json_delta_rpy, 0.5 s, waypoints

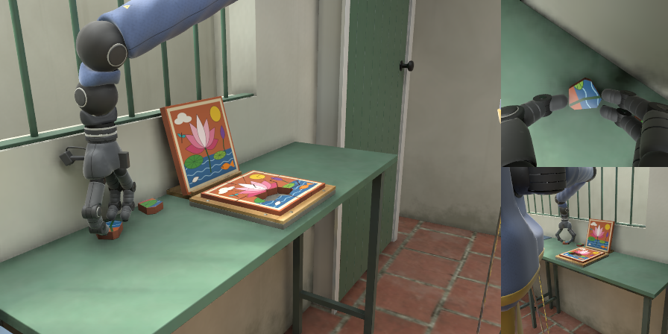R 975 -155 822, 1 1 -100, -19 -98 -1, 53, tips 0 -39 163, 15 37 164, -15 37 164. Base. Camera 753 712 1189, -7 -96 -28, -100 8 -2

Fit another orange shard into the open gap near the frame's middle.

{"arm": {"position": {"x": 0.4, "y": 0.5, "z": -4.2}, "rotation": {"roll": 0.1, "pitch": -0.2, "yaw": 0.0}, "thumb": {"thumb_x": 0.0, "thumb_y": 0.3, "thumb_z": -0.6}, "index": {"index_x": 0.0, "index_y": 0.3, "index_z": 0.1}, "middle": {"middle_x": 0.0, "middle_y": 0.3, "middle_z": 0.1}}}
